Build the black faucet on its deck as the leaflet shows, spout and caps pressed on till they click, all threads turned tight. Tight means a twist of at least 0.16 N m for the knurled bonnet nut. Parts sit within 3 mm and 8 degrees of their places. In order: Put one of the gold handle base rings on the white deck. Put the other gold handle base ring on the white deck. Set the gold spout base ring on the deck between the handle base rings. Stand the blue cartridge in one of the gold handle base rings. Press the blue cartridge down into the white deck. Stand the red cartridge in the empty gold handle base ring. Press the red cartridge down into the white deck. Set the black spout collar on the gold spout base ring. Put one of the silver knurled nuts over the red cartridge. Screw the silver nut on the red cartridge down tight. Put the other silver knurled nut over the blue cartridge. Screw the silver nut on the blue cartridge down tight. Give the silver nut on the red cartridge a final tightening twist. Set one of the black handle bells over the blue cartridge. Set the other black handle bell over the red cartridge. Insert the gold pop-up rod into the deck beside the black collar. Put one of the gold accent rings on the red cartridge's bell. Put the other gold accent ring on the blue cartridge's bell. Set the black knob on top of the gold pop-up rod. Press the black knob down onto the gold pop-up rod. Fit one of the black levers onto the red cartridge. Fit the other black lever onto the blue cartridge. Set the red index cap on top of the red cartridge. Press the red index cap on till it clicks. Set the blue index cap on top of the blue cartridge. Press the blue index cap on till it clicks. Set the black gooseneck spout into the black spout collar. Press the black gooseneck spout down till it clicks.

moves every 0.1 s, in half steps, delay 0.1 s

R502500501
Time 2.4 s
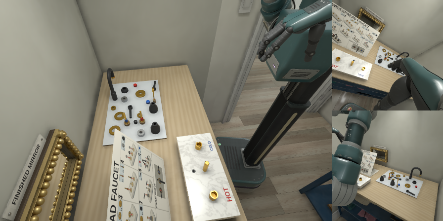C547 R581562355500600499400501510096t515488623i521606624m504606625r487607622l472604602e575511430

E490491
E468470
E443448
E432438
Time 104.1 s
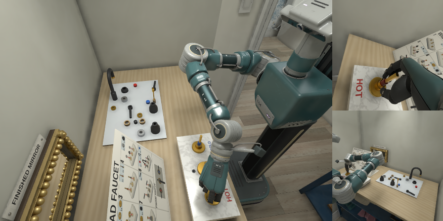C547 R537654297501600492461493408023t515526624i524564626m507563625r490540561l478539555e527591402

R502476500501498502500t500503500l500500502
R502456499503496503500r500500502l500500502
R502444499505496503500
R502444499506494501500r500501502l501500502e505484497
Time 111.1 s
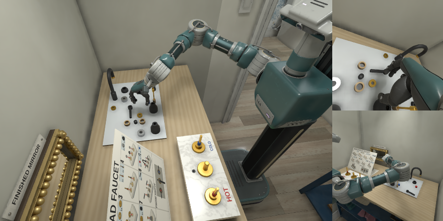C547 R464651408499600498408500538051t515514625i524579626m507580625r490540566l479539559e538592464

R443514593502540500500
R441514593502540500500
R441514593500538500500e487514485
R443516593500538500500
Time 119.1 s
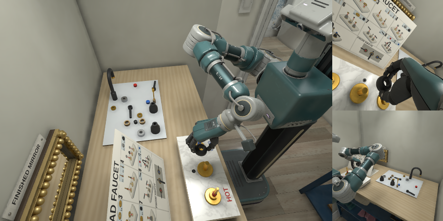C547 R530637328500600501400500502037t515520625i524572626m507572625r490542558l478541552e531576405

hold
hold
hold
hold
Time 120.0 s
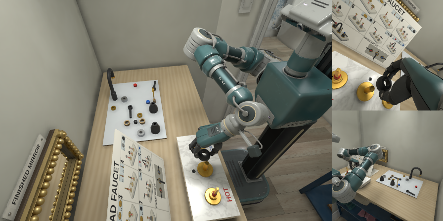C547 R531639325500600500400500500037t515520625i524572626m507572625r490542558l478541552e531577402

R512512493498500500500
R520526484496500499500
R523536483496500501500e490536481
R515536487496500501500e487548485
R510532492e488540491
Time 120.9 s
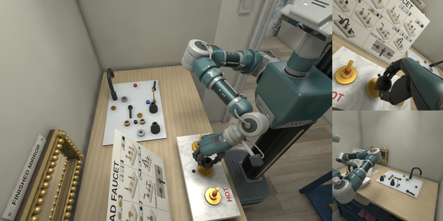C547 R535648322500600497400500500037t515520625i524572626m507572625r490542558l478541552e529586398

hold
R502510500e496516501
R502522499e492532498
R502532499e488546499
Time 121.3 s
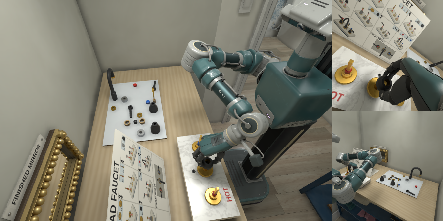C547 R535650322500600497400500500037t515520625i524572626m507572625r490542558l478541552e529587398

R502532499e493536494
R502532500e495530497
R504530501e494534499
R502524500e494540499
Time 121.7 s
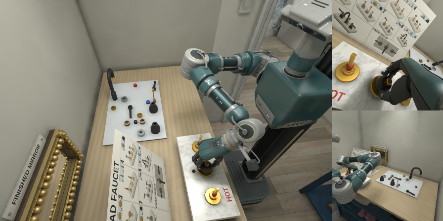C547 R535656322500600497400500500037t515520625i524572626m507572625r490542558l478541552e527594397

R502518499e497534497
R502510499e499520498
Rt500508498i499493498r499500499e500508498
hold
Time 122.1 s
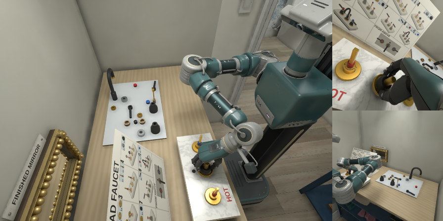C547 R535660322500600498400500500036t515520625i524572626m507572625r490542558l478541552e526600397

hold
Rt500507499i499495499m500498499
Rt500502500i500498500m500499500
Rt500499500i500501500m500501500
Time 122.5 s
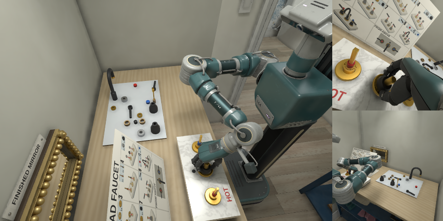C547 R535660322500600498400500500037t514520624i524571626m507572625r490542557l478541552e526601397

Rt501499500i500501500m500501500
Rt501498500i500502500m500502500
Rt500497500i500502500m500503500
Rt500494500i500507500m500505500r500500502l500500501
Rt500496500m500505500l500500503
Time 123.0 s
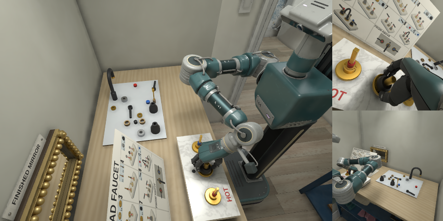C547 R535660322500600498400500500043t514517624i524574626m507575625r490542557l478541552e526600397

Ri499504500r501497504
Rr501497504l500500503
R502498500r500498504
R502486500
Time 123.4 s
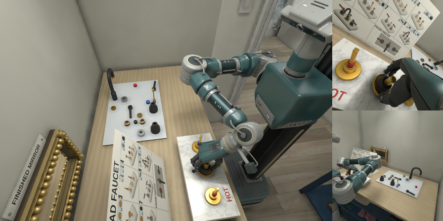C547 R535660322500600498400500500051t514514624i524580626m507580625r490539562l478541556e526600397

R502470500r500501503l501499503
R502458500r500500502l501500501
R500454502r500500502l501500501
R492454506500496500500r500500501l500499501
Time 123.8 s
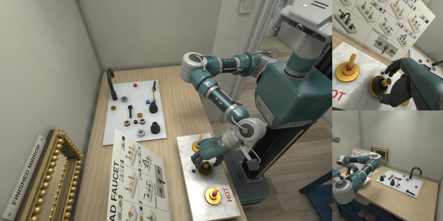C547 R535654322500600497400500500051t514514624i523580626m507580625r490540565l478540558e527598397

R480462516502490500500r500501501l500499502
R457474533502480500500l500499501
R432488552500472500500
R417498565500468500500e488506622
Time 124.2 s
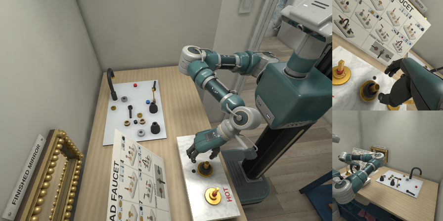C547 R529647326500600498401499490051t514514624i523580626m507580625r490540566l478539559e526594404

R412506570500466500500e497508625
R412510568502466500500
R413512566500466500500
R413512566500466500500
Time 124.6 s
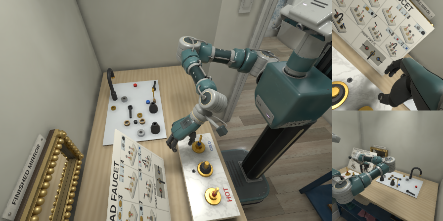C547 R511648341500600499406500467051t514514624i523580626m507580625r490540566l478539559e525596429

R413514566500464502500
R413516566501464502500
R413518566501466502500
R411518565502466500500e519518550
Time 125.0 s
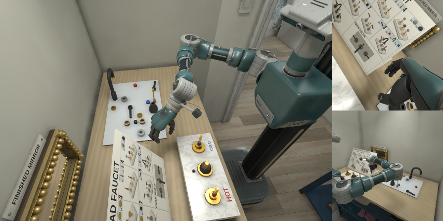C547 R492651355500600499417499445051t514514624i523580626m507580625r490540566l478539559e528602448

R413520566500464500500
R413522564500464502500
R418526561500466502500
R435532548501472502500
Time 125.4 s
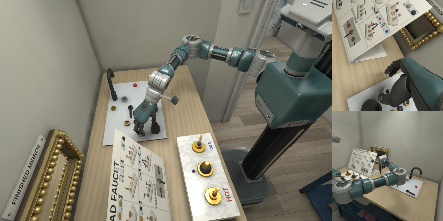C547 R474656368500600499433499426051t514514624i523580626m507580625r490540566l478539559e532607457

R455538533501478502500
R480538516501486502500
R495530505
R502518499
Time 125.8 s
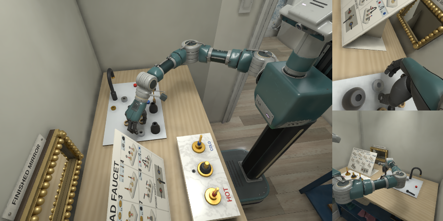C547 R465663375499600500443499418051t514514624i523580626m507580625r490540566l478539559e532613457

R502506499500500500500
hold
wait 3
R503498497
hold
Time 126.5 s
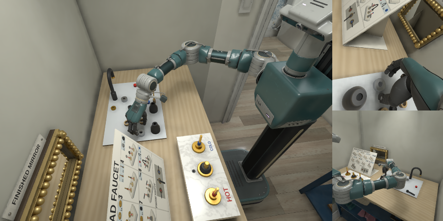C547 R465665375499600500443499418051t514514624i523580626m507580625r490540566l478539559e532614457

R503498497
hold
hold
R502512499t501501500i500499500m500499500
R500524498498500500500t501515498i500492499m499493498r500500499l501500499
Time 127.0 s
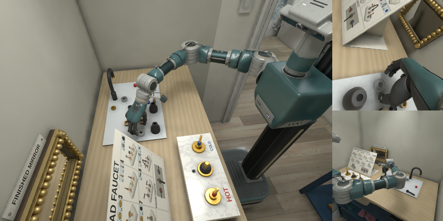C547 R465665375499600500443499418051t514514624i523580626m507580625r490540566l478539559e532614457

R500534498t500502500i500497500m500498500r500500499l501500500e500512498
R500530498t501510499i500494499m500495499
R503524497t500496501i500501500m500500501r500500501l500500501
R503518497
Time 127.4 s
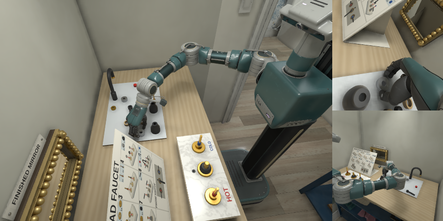C547 R465671375500600499443499418037t515522624i523574625m506575625r490540566l479539559e532616457

R502510499
hold
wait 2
Rt500504500i500498500m500497500
Rt500506500i500495500m500495500
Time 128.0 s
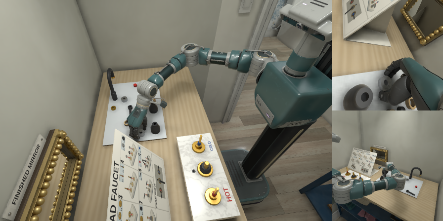C547 R465673375499600499443499418042t515518625i523575625m506575625r490540567l479539560e532618456

Rm500495500
Rt500505500i500495500m500495500
Rt500500499i501500500m500495500
Rt500501500m500499500
Rt500506499i500498500m500499499r500500499l500500499
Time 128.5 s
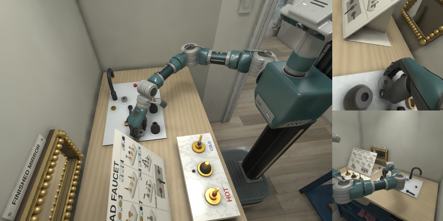C547 R465673375499600499443499418033t515522624i524571625m506569626r490540567l479539560e532618456

Rt501511498i499496499m500498498r500500497l500500497
Rt500506499i499497500m500498499
Rt500506499i499497499m500496499r500500497
Rt500507499i499496499r500500497l501501498
Rt500508498i500495499m500495499r500500497l501501498
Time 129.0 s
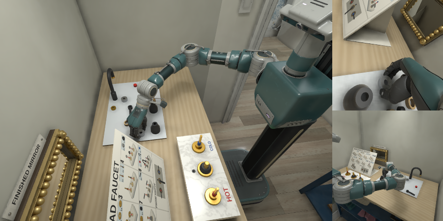C547 R465673375499600499443499418031t515524624i524571626m506570625r490540563l479539557e532618456

Rt500509498m500496499r500500497l501501498
R502496499r500500497l500500498
R503480497500498500500t501509498l500500498
R506460493500494502500r500501497l500500498
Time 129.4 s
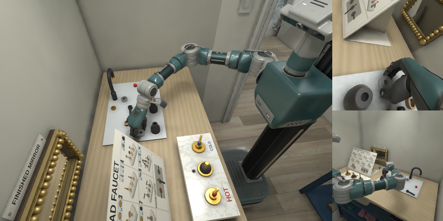C547 R465673375500600499443499418030t515524624i524570625m506569625r490540560l479540554e532618456

R516436483500490502500t501510498m500495498l500501498
R528422470500484500500i499495499
R542420452502480500500t501511498r499501499l500501499
R554428437502480500500i499494499l500501499e487466476
